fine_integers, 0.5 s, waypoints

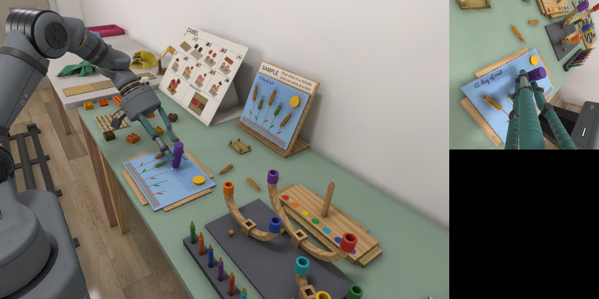R 462 219 791, 23 -62 -75, 25 -71 66, 28. Base. Camera 179 -456 1276, 47 69 -55, 83 -56 1
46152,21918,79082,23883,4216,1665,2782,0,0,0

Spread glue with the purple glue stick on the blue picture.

48190,21906,78981,23901,4232,1702,2001,0,14,0
